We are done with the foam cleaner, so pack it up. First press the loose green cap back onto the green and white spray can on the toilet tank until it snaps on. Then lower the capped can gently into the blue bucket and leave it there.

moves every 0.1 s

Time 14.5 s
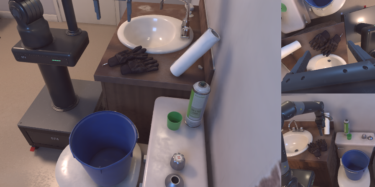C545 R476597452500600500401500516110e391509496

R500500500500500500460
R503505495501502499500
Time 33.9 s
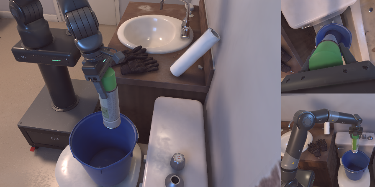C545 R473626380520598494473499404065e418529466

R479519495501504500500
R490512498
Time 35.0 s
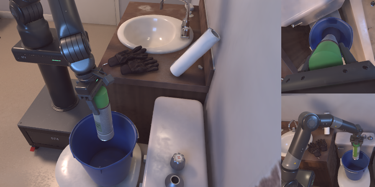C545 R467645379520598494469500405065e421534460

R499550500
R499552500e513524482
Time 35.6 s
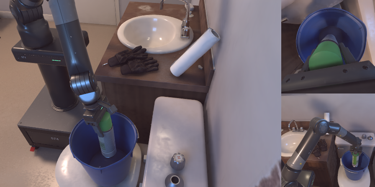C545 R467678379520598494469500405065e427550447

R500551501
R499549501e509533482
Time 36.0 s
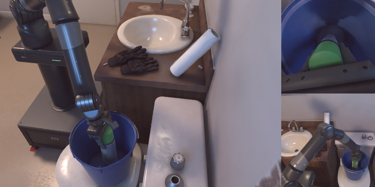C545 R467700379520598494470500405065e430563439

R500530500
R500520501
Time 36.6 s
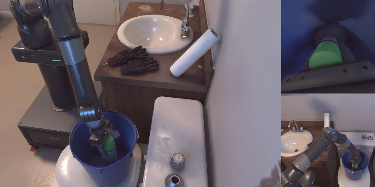C545 R467712379520598494470500405065e431572435

R500504500
R499503501
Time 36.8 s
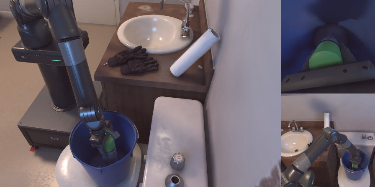C545 R467712379520598494470500405065e430573434

hold
hold
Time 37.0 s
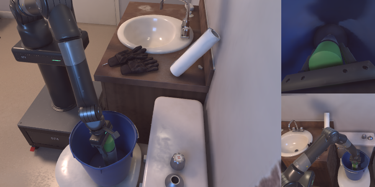C545 R467712379520598494470500405065e430573434

hold
R500504501500501501519
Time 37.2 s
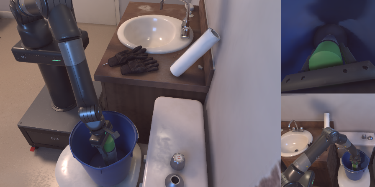C545 R467712379520598494470500405065e430573434

hold
hold
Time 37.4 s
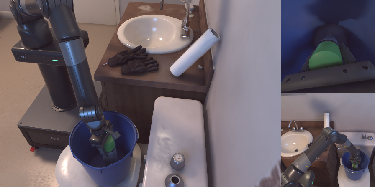C545 R467712379520598494469500405065e431573435

R499505501500500500500
hold
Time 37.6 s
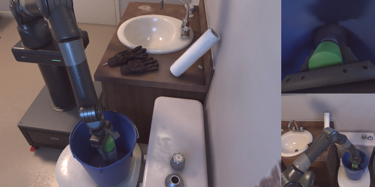C545 R467713379520598494469500405075e431573434

hold
hold
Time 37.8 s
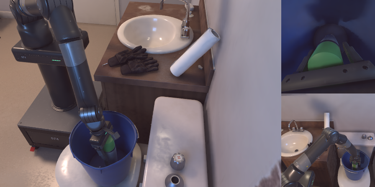C545 R467713379520598494469500405084e431573434

hold
R500498500500500500526
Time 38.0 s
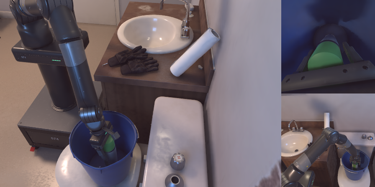C545 R467713379520598494469500405084e431573434

R500487500
R500473500
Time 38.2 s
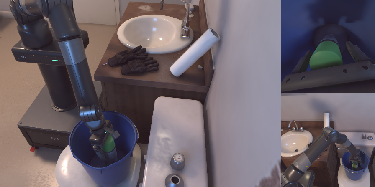C545 R467712379520598494469500405102e431572435

R500460500
R500454500e499467519
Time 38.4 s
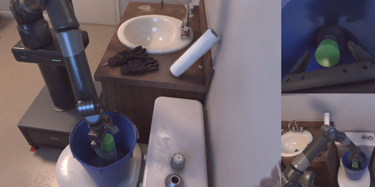C545 R467701379520598493469500405110e430566437

R500449500
R501447500
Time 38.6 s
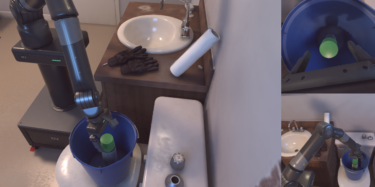C545 R467694379520598494469500405110e429559442

R500450500
R501455500
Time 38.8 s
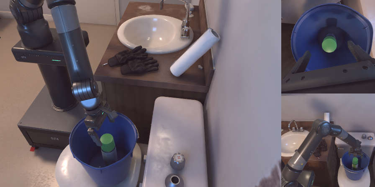C545 R467681379520598494469500405110e428552446

R500464500
R500473500
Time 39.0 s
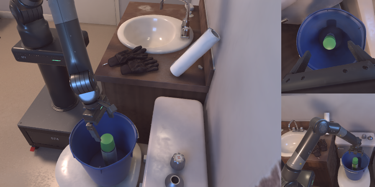C545 R467675379520598493469500405110e426548449

R500486500e501494508
hold
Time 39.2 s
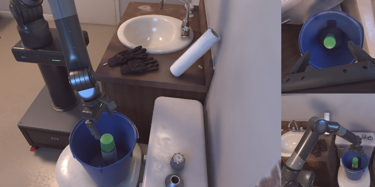C545 R467671379520598494469500405110e426546450

hold
hold
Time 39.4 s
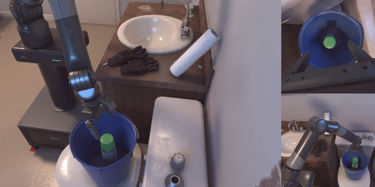C545 R467671379520598494469500405110e426546451

hold
hold
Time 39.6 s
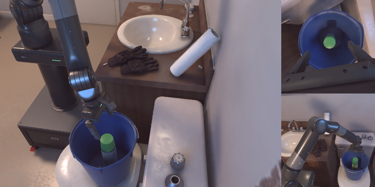C545 R467671379520598494469500405110e426546451

hold
hold
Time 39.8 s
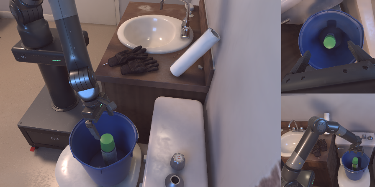C545 R467671379520598494469500405110e426546451

hold
hold
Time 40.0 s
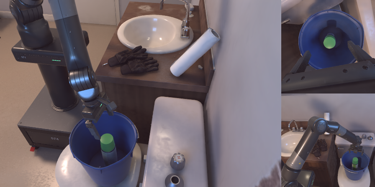C545 R467671379520598494469500405110e426546451

done
